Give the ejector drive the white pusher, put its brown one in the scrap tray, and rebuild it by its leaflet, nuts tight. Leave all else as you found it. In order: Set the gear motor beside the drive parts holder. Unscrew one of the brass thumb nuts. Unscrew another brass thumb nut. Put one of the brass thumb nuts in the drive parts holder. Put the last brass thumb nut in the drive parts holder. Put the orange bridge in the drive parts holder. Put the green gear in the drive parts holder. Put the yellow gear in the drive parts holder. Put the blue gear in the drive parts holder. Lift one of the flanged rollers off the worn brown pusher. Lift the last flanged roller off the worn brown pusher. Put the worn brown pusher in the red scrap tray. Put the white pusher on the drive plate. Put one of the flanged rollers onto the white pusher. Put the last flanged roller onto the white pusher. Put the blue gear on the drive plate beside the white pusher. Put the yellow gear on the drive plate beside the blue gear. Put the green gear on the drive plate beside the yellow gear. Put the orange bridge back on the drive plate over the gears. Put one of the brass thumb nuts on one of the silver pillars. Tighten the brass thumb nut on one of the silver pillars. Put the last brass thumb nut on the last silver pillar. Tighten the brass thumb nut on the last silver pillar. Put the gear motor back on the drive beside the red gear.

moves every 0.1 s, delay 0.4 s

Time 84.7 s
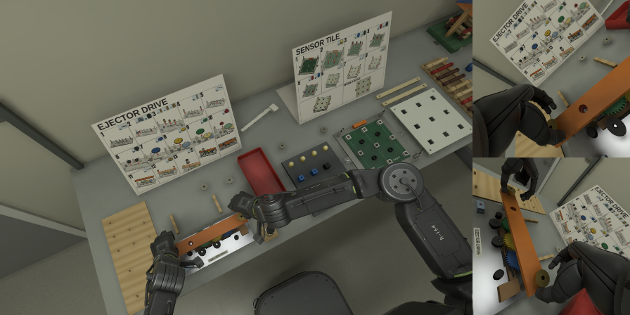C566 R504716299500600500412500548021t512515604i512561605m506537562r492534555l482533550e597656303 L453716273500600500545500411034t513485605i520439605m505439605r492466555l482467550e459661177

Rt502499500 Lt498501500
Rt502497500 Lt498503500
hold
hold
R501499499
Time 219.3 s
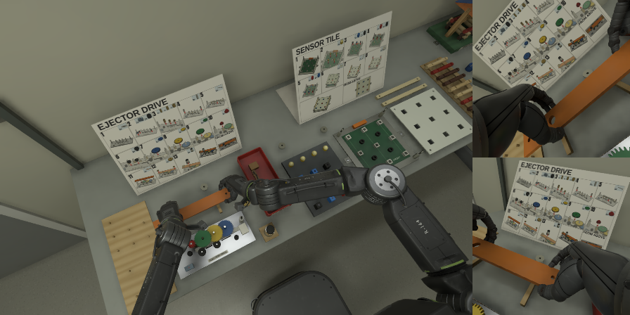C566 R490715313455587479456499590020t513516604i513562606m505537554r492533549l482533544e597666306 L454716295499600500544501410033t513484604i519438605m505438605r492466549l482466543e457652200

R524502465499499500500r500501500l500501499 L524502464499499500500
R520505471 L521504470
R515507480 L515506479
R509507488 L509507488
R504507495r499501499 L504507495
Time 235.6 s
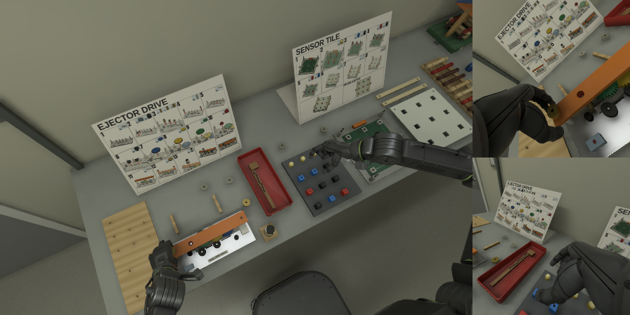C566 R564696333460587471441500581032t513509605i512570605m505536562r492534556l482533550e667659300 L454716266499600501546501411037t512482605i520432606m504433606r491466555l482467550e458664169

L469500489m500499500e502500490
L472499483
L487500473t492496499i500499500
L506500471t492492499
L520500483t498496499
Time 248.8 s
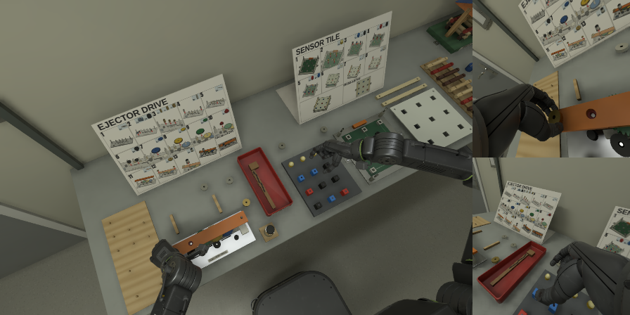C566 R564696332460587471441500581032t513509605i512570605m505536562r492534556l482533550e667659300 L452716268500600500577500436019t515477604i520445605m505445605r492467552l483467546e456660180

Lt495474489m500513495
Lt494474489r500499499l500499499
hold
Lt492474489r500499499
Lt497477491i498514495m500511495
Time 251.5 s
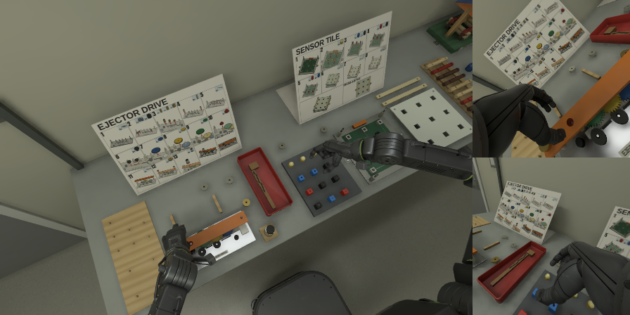C566 R564696332460587471441500581032t513509605i512570605m505536562r492534556l482533550e667659300 L464711277500600500538500407039t513486604i520435605m506435605r492467555l482467550e456658180

L556500541e519488566
L556500541500498500500
L555503540500497500500
L553509539501497499500
L542522530
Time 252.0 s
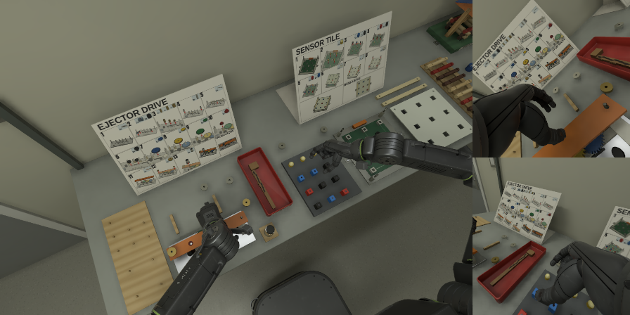C566 R564696332460587471441500581032t513509605i512570605m505536562r492534556l482533550e667659300 L489712296500600500542500409039t513486604i520435605m506435605r492467555l482467550e460651211

L527536519e519518535
L513540508
L504535502
L500523499
hold
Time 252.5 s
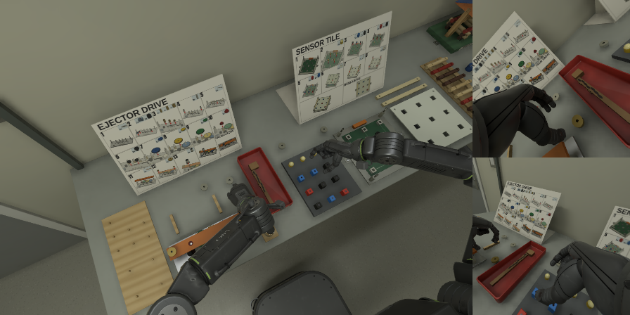C566 R565696333459587471441500581032t513509605i512570605m505536562r492534556l482533550e667659300 L507716310500600499545499411039t513486604i520435605m506435605r492467555l482467550e469651230

hold
hold
hold
hold
hold
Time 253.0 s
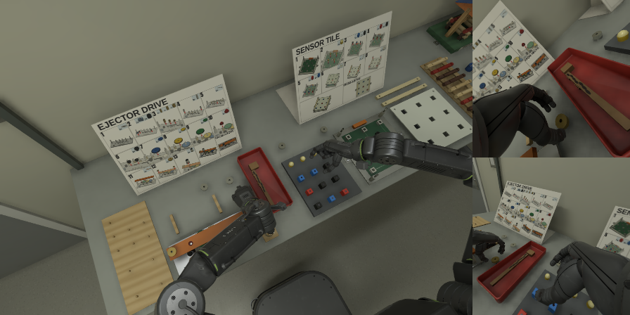C566 R564696332459587471441500581032t513509605i512570605m505536562r492534556l482533550e667659300 L509727311501600500545500411039t513486604i520435605m506435605r492467555l482467550e472657236

L499499499
L498500498
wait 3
L500499499
hold
L500501499
L501508500500499501500
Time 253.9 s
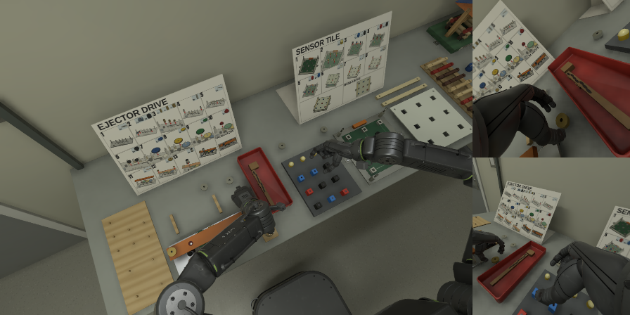C566 R564696333459587471441500581032t513509605i512570605m505536562r492534556l482533550e667659300 L509727311501600500545500411039t513486604i520435605m506435605r492467555l482467550e472657235

L502514500
L502516500
L501514499
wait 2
L500501499500500500500
hold
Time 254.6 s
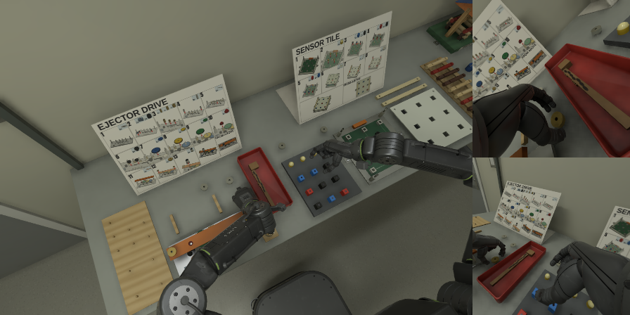C566 R565696333459587471441500581032t513509605i512570605m505536562r492534556l482533550e667659300 L509731311500600500546500411039t513486604i520435605m506435605r492467555l482467550e472659237

hold
Li500501500m500501500
Lt500494500i500507500m500507500
Lt500489500i500512500m500512500
Lt500489500i500513500m500512500
Lt500490500i500506500
Lt500500499i500502499m500501499
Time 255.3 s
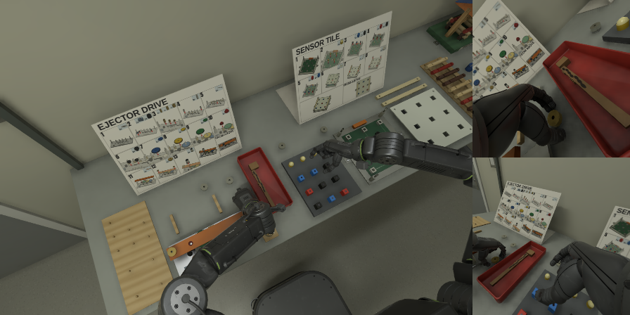C566 R565696333459587471441500581032t513509605i512570605m505536562r492534556l482533550e667659300 L509733311500600500546500411039t513486604i520435605m506435605r492467555l482467550e473661237

Lt501492498i499504498m499503498r500500499l500500499
Lt501486495i499508497m499507496r500500497l500500498
Lt502482495i498509498m499508497l501500498
L500492499t501482495i498509498m500509497l501500498
L500481499t501483495r500500498l501499498
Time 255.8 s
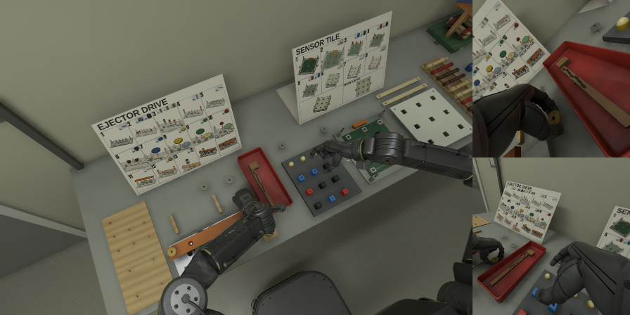C566 R565696333459587471441500581032t513509605i512570605m505536562r492534556l482533550e667659300 L509733311500600500546500411022t513479605i520445606m506445606r492467555l482467550e473661237

L500466499i499510497r500500498e499481496
L500453498r500500498l500500498e499473493
L498446492e496469487
L496447483r500500498l500500498e492470479
L492459470
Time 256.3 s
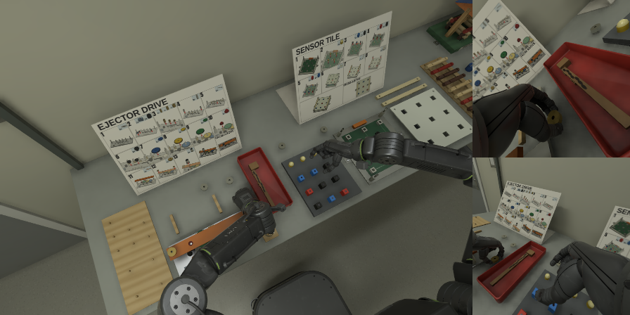C566 R564696333459587470441500581032t513509605i512570605m505536562r492534556l482533550e667659300 L509731311500600500546500411020t513477604i520445606m505446605r492467552l483467547e473660237

L489476459
L489491458r499499499l500499499
L492500466
L495504478
L497506489
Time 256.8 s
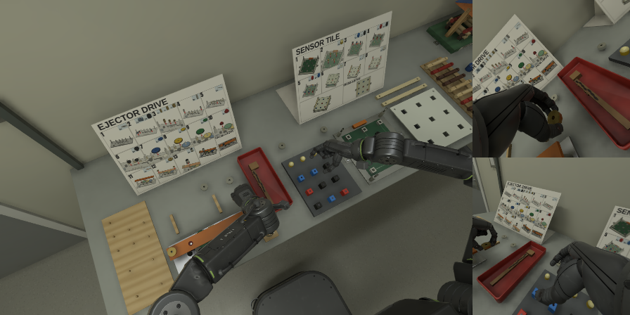C566 R565696333459586470441500581032t513509605i512570605m505536562r492534556l482533550e667659300 L508711306500600500546501411019t513478604i521446606m505446605r492467549l482467545e468648227

L499505496m500508497r500499499l500499499
L500505498
hold
hold
hold
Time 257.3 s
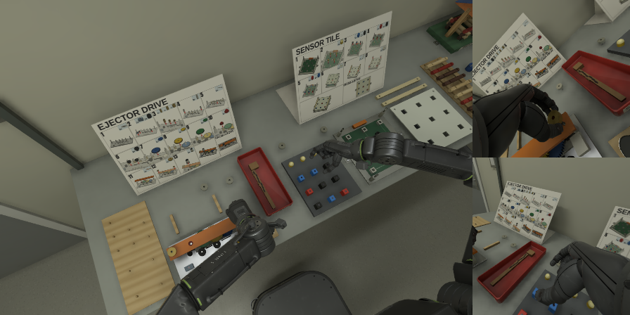C566 R564696332459587471441500581032t513509605i512570605m505536562r492534556l482533550e667659300 L505711295500600500546500411019t513478604i521446606m505446605r491466548l482466544e464649220

hold
L500500499
L500502499
L500504499
L500505499
L500506499
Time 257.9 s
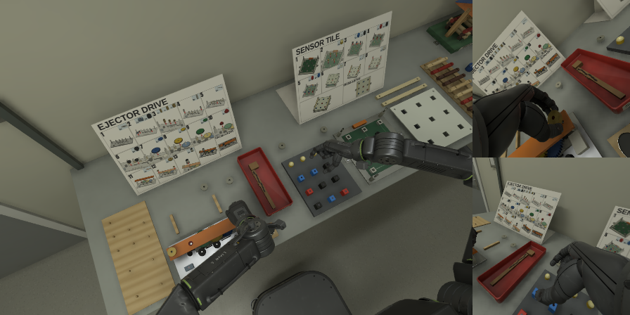C566 R564696332459587471441500581032t513509605i512570605m505536562r492534556l482533550e667659300 L505712295500600500546500411019t513478604i521446606m505446605r492465547l482465543e464649220

L500507499
L500506499
hold
hold
hold
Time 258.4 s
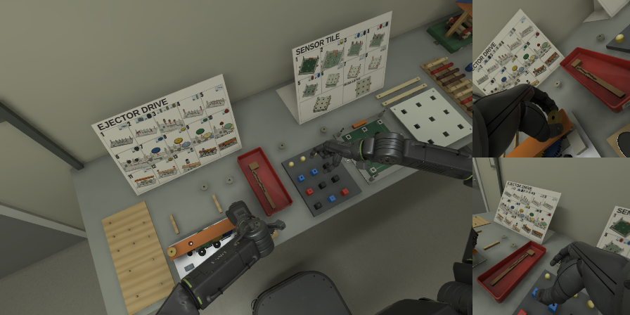C566 R564696332459587471441500581032t513509605i512570605m505536562r492534556l482533550e667659300 L505714295500600500546500411019t513478604i521446606m505446605r492465547l482465543e464650221

Lt501487496i498508497m500507497r500499500
Lt500495499i499503499m500503499
Lt500501500i500499500m500499500r500501500
Lt500501500i500499500m500499500r500501500
Lt500502500i500499500m500498500
L500500499t500502500i500498500m500498500
Lt500504500i500495500m500495500r500500501l500500501
Lt500503500i500494500r500501503l500502502
Li499496500l500501502
Li499499500m500499500r500501505l501502504
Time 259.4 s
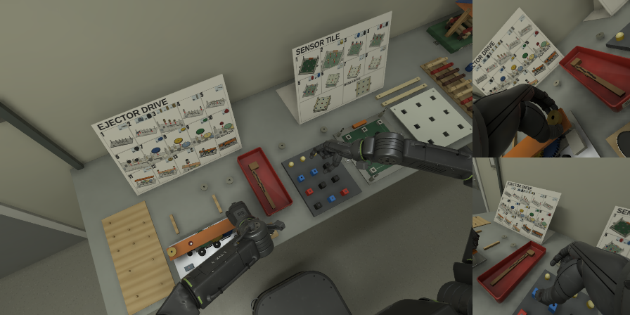C566 R564696332459587471441500581032t513509605i512570605m505536562r492534556l482533550e667659300 L505716295500600500546500411023t513479604i521444606m505443606r492465547l482465543e464651221

L501500499r500500504
L509500503l500500502
L518500508r500500503l500500501e510497519
L515499515500501500500r500500502l500500501e511496520
L505499518l501501502
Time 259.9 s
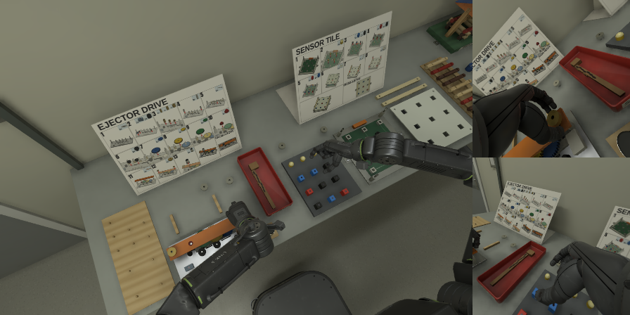C566 R564696332459587471441500581032t513509605i512570605m505536562r492534556l482533550e667659300 L505716295500600500546500411032t513483604i520438606m505438606r492466551l482466545e464651221

L490499508l500500501
L480500494l500500501
L471499486l500500501
L469499483
L481500476t493497500e488501473
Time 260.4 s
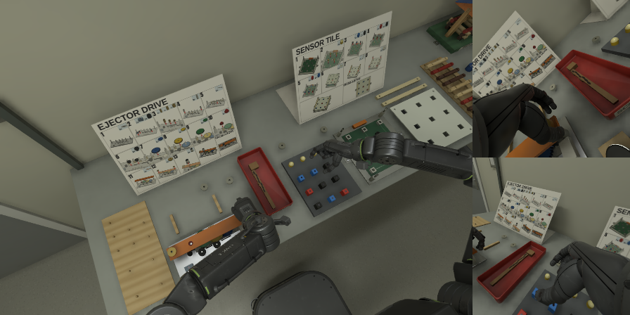C566 R565696333459587471441500581032t513509605i512570605m505536562r492534556l482533550e667659300 L509716299500600500545500411032t513483604i520438606m505438606r492466555l482467549e467650227

L500500469t492492500e492499480
L517500478e499497497
L524499494t500499500e506496513
L527499506
L529500510i501507499
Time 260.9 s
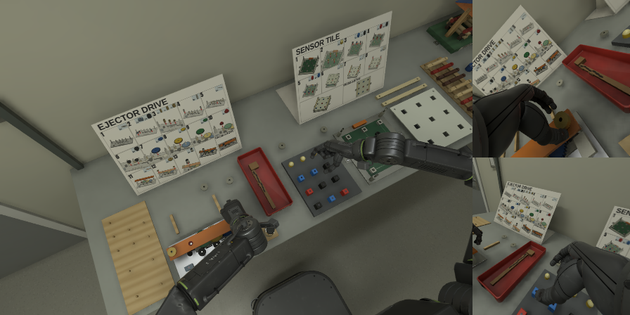C566 R565696332459586471441500581032t513509605i512570605m505536562r492534556l482533550e667659300 L500716295500600500545500411036t514486605i520438606m505438606r492466555l482468550e463652218

L520499520i501510499
L506499529i500509499m501507499
L489499522i500502500m500509498
L477500505i500499500m500503499
L469500491i500498500e487503476
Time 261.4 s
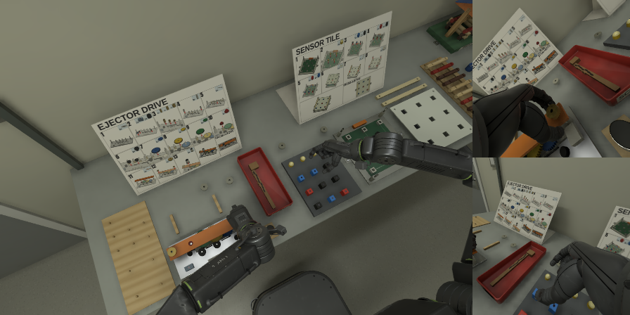C566 R564696333460587470441500581032t513509605i512570605m505536562r492534556l482533550e667659300 L507716293499600500546500411037t512482605i520433606m505432607r492466555l482468550e464650221

L468500485m500499500e485501470
L481500476i500499500e488499473
L501500469t492492499
L517500478t497495499
L524499494t500499500
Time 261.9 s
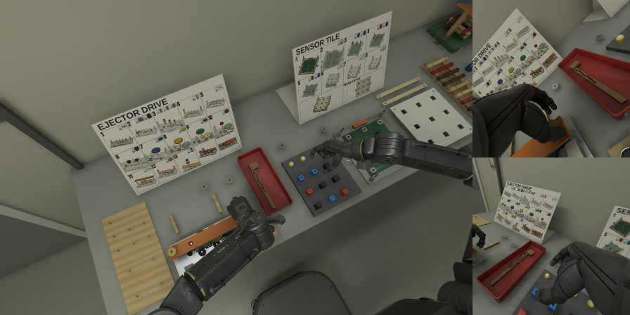C566 R565696333459586470441500581032t513509605i512570605m505536562r492534556l482533550e667659300 L505716298500600499545500411033t518485605i520440605m505440605r492466555l482468550e465651223

L527499506
L529499510i501506499e515490528
L520499520i501510499e517486528
L506499529i500509499e516489525
L490499522i500503500m501509499e506495509
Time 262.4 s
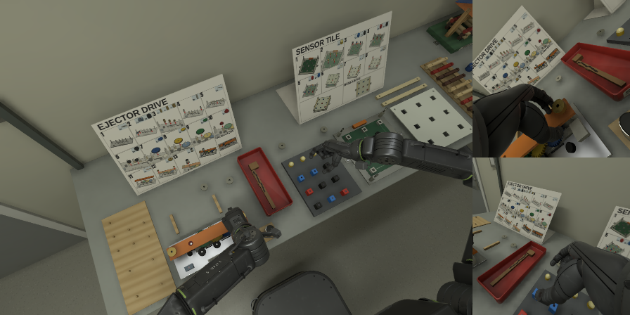C566 R564696332460587471441500581032t513509605i512570605m505536562r492534556l482533550e667659300 L503716291500600500545500411033t511482604i519433606m505439605r492466555l482468550e462651217

L477499505i500499501m500503500e495500490
L469500491m500501500e487502476
L468500485m500499500e485502471
L482500477
L501500470t493492499m500499500
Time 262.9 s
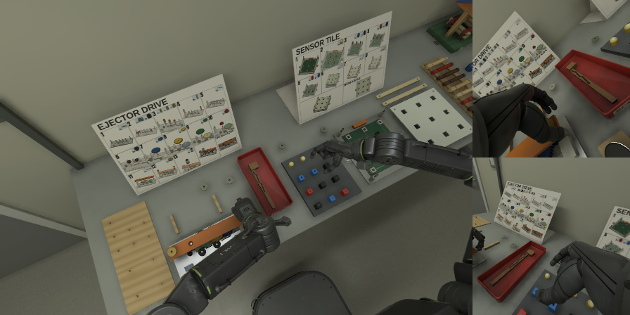C566 R565696333459586471441500581032t513509605i512570605m505536562r492534556l482533550e667659300 L508716299499600499545500411030t512483605i520441605m505440605r492466555l482468550e467648225

L517500478
L524499494t500499500
L527499506500500500500i500501499
L530500510
L520499520i500510499e513498526
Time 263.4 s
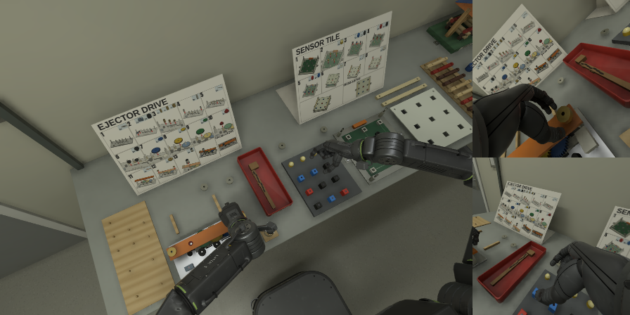C566 R564696332460587471441500581032t513509605i512570605m505536562r492534556l482533550e667659300 L500716293500600500545500411032t512483605i520439606m505439605r492466555l482468550e463648217

L506499529i499509499e513497523
L489499522i500502500m501509499
L478500505i500499500m500503500
L470500491m500501500
L468500485i500498500m500499500
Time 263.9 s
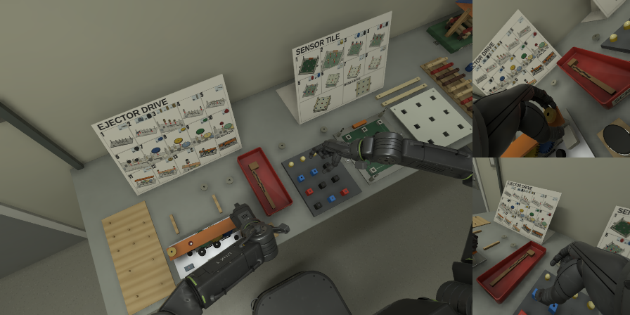C566 R564696333460587470441500581032t513509605i512570605m505536562r492534556l482533550e667659300 L509716294500600500545500411035t512482605i520438605m505432606r492466555l482468550e466648224

L481500476
L501500470t492492499
L518500479t497495499e500498499
L525499495t500499500e507494514
L527499506i500501500
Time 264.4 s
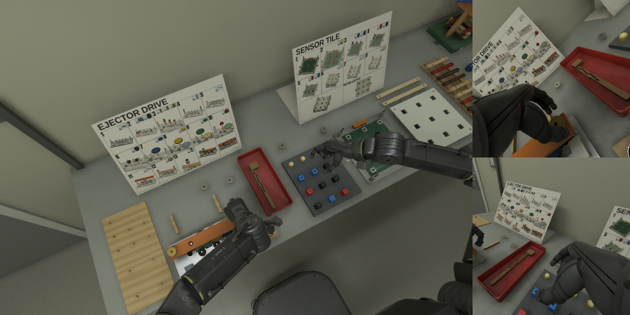C566 R565696332459586471441500581032t513509605i512570605m505536562r492534556l482533550e667659300 L502716297500600500545500411037t518489605i520440605m505440605r492466555l482468550e465648221

L529499509i501506500
L519499519i501510500
L506499529i500509499m501507499
L489500522i500503500m501509499
L478500505i500499500m500503499
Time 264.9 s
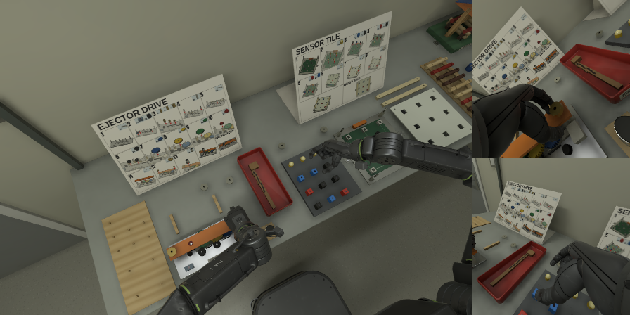C566 R564696332460587471441500581032t513509605i512570605m505536562r492534556l482533550e667659300 L505716292500600500546500411035t512482605i519431606m505438605r492466555l482468550e464648220

L470500491m500500499e488501477
L468499485i500498500m500499500
L482499477t494497499
L501500470t493492499
L518500479
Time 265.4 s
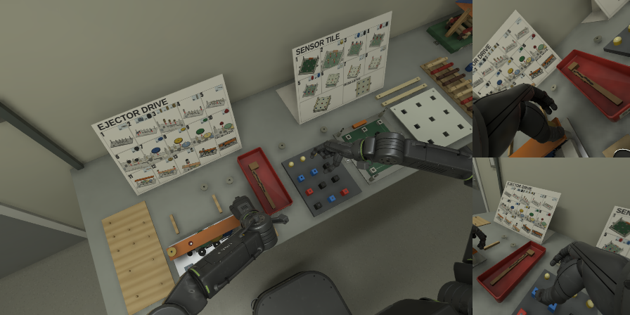C566 R565696333459586471441500581032t513509605i512570605m505536562r492534556l482533550e667659300 L506716299500600500545500411030t513483605i520441605m506440605r492466555l482468550e467648225

L524499494t500499500
L527499506e512496525
L529500509i500506499e514495528
L520500519i500510499
L506500529i499509499
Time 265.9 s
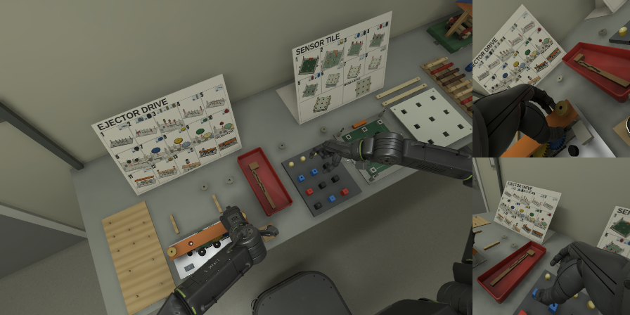C566 R564696332460587470441500581032t513509605i512570605m505536562r492534556l482533550e667659300 L502716291500600500545501411032t512482604i520435606m506439605r492466555l482468550e463649217

L489499522i500502500m500509498
L478499506i500499500m500503499
L470500491m499500500
L468500485i500498500m500499500e487503473
L481500476e489500474
